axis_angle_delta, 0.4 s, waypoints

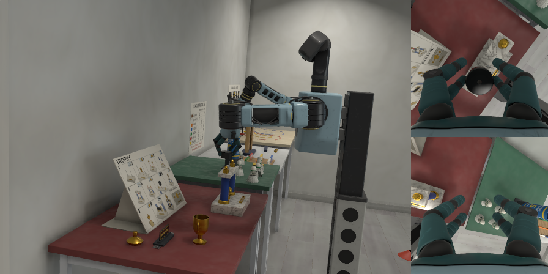R 455 -346 364, 41 -11 -91, 33 -91 26, 48, tips 19 -32 131, 19 32 131, -19 33 131, -19 -33 131. L 430 -76 263, 22 -33 -92, -84 -55 0, 43, tips 18 30 131, 19 -29 131, -19 -31 131, -19 31 131. Base. Camera 57 1757 587, 25 -96 -14, -96 -26 6

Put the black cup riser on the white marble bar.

right position: 0.0 0.1 0.0; gripper: 4.9; thumb: 0.0 0.0 0.0; index: 0.0 0.0 0.0; middle: 0.0 0.0 0.0; ring: 0.0 0.0 0.0
left position: -1.0 -3.2 -0.4; rotation: -0.29 -0.30 -0.91 2.2; gripper: 4.3; thumb: 0.0 0.0 0.0; index: 0.0 0.0 0.0; middle: 0.0 1.3 -0.2; ring: 0.0 -1.3 -0.3
base: 0.0 0.0 0.0
